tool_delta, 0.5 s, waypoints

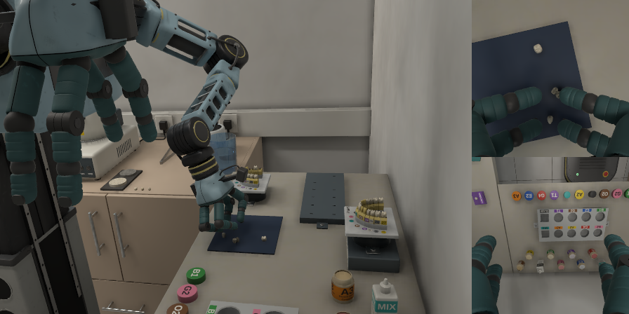R -128 114 332, 0 100 0, 23 0 97, 112, tips 19 -66 131, 19 66 131, -19 66 131, -19 -66 131. L -42 463 775, 34 93 -16, -43 0 -90, 15, tips 19 16 109, 19 -15 109, -19 -16 109, -19 15 109. Base. Camera 489, -3 36 93, 100 8 0

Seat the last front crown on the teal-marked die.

R500501500t500500500i500500500m500500500r500500500 L497500508500500500500t500500500i500500500m500500500r500500500 B500500500
